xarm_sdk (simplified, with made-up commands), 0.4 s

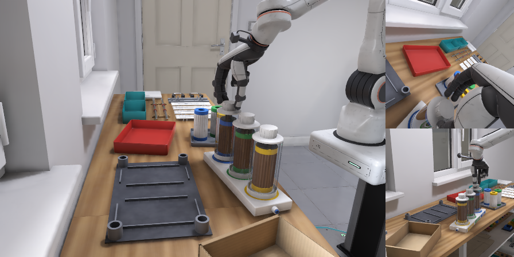R 524 -116 232, 1 0 -100, 15 -99 0, 56, tips 22 27 176, 33 105 178, 9 105 178, -14 57 94, -30 56 84. Base. Camera 1004 760 484, -35 -87 -33, -93 37 3
arm.set_servo_cartesian([524.3, -115.7, 232.1, -179.8, -0.4, 8.6])
arm.set_gripper_position(351)
arm.move_thumb(21.5, 27.4, 176.4)
arm.move_index(33.4, 104.8, 177.7)
arm.move_middle(8.7, 105.2, 177.7)
arm.move_ring(-14.0, 57.1, 93.8)
arm.move_little(-30.2, 55.7, 84.2)
base.move(0.0, 0.0, 0.0)

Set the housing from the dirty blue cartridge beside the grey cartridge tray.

arm.set_servo_cartesian([524.9, -114.6, 231.1, -180.0, 0.2, -40.4])
arm.set_gripper_position(354)
arm.move_thumb(21.5, 26.7, 176.4)
arm.move_index(33.3, 104.8, 177.8)
arm.move_middle(8.7, 105.5, 177.6)
arm.move_ring(-14.2, 56.9, 93.0)
arm.move_little(-29.8, 55.8, 84.3)
base.move(0.0, -0.1, 0.0)
